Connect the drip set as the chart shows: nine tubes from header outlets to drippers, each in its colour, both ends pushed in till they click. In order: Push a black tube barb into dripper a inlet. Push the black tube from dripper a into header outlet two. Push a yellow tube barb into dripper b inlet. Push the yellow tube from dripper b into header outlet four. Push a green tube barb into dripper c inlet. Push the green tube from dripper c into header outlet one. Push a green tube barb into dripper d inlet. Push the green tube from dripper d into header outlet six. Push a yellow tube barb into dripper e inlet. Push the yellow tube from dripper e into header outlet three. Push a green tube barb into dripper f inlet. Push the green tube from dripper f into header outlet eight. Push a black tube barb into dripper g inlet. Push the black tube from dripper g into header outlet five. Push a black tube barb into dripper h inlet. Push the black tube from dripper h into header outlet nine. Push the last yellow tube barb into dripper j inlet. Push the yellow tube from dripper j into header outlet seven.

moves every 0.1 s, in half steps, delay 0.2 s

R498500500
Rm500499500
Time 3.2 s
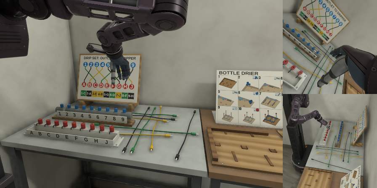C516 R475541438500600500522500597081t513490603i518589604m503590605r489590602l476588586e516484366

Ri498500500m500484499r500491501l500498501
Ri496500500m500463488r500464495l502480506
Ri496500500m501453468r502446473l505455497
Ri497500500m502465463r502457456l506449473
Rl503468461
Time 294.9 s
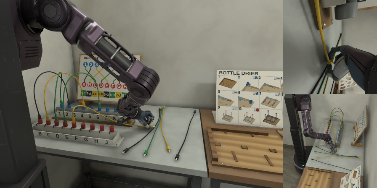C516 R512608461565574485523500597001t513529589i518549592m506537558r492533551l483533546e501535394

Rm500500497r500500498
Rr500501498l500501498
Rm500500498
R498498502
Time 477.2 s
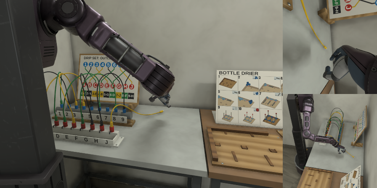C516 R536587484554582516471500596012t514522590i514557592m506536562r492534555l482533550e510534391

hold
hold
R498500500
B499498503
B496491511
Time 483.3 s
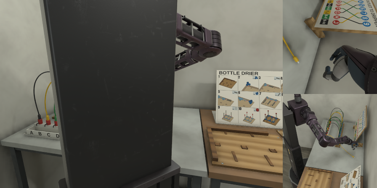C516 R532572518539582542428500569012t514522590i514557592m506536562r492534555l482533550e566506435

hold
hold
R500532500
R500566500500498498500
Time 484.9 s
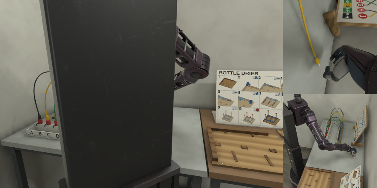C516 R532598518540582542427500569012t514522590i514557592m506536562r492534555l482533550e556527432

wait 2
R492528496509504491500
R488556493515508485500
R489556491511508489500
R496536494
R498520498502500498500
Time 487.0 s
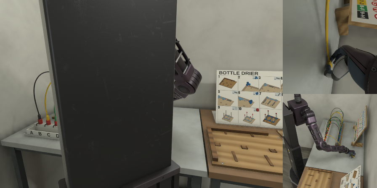C516 R530609517547575546430500571004t514527591i515550592m506536562r492534555l482533550e545541427

Rt501510495i502492495
Rt501505498i501495498m500500497r500500498l501500498
Rt501504499i501497499r500500498
Rt500504498i500496498m500500497r500500498l500500498
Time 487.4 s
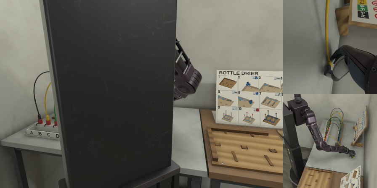C516 R531609517547575546430500571003t515527590i516549591m506537559r492534552l483533548e545541427

Rr500500498l500500498
Rm500500497r500500498
Rt501506498i501495498r500500498l500500498
Rm500500498r500501498e507490510
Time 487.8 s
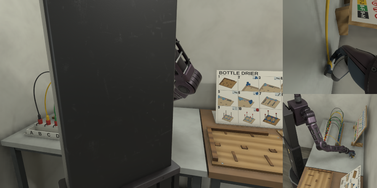C516 R531609517547576546430500571003t515527590i515549591m506537555r492534550l482533545e545541427

Rm500501498l500501498e513480517
Re515474523
Re516472525
Rr499501499l500501500e514472527
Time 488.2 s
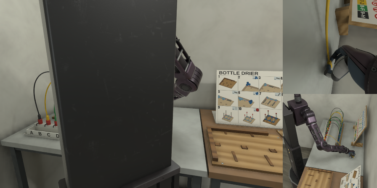C516 R531609517547575546430500571003t515527590i515549591m506538553r492535548l482534543e547538430

Re510472529
Re508470530
Re506470530
R498482498498500502500i501494498r500501499
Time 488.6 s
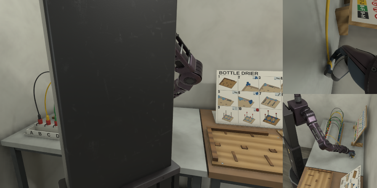C516 R531609517547575546430500571003t515527590i515549591m506538553r491535547l482535543e550532435

R494458496496498502500
R485434491490498507500
R479414487485496511500
R473400484479494513500t500508496i501493496
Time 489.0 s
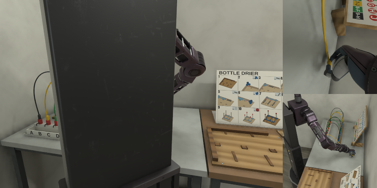C516 R529599516544579543429501571003t515527590i516548592m506538553r491536547l482535543e555522439

R471390482473494516500t501510496i502492496
R469388478471494518500t501511495i502490495
R467386478473494520500t502512494i502489493
R467388478473494520500t502513493i501488492
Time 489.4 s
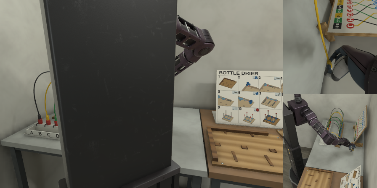C516 R523578512533590529426505567003t514528590i517549592m506538553r491536547l482535543e562499444

R467390480473492520500
R461394478471492520500
R456402477469492520500
R452410475467492522500
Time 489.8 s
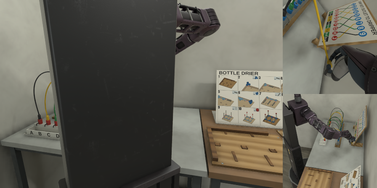C516 R517559507522597515423508563002t514528590i516548592m506538553r491536547l482535543e565483443

R450414475467490524500
R448416475467490524500
R446418475465490524500
R446422475465492524500
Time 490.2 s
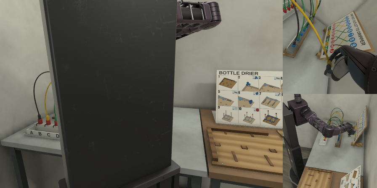C516 R507541501506600493418509557002t514528590i516548592m506538553r491536547l482535543e565480442

R446424475465492524500
R441436480467492522500e476544534
R431452484467492522500e461552544
R417474493467492522500t502511494i501489493e447554553
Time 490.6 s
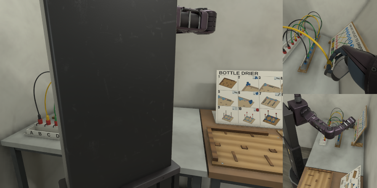C516 R494525495490594467413508549002t514528590i516548592m506538553r491536547l482535543e561488447

R408496500465492522500t502507497i501492496l500500499e437550556
R402508504467492522500t501505498i499495497e433536554
R400514504469492522500e431528550
R410528500473494520500t502506497i500493496e436530540
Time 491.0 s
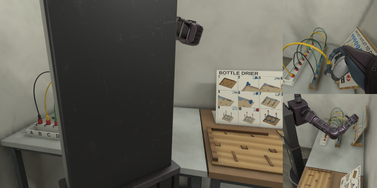C516 R478524494480582447410506543003t515528590i517548592m506538553r491536547l481535542e549498458

R424544495477496517500t502505498i501494497e444540527
R443568489483496513500e459542513
R461590484489498509500e470548502
R471604480492500504500t501506497
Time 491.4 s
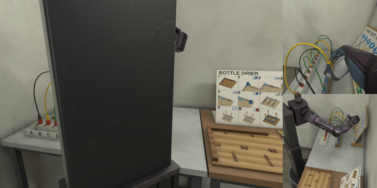C516 R461532494474569432407502538003t516528590i516549592m506538553r491536546l481535542e537505464

R475608478496500504500t500508496i501493496
R477606477496500502500t500509496i501492496
R478606475496498502500t501510495i502490495
R483598477t501512494i502489494
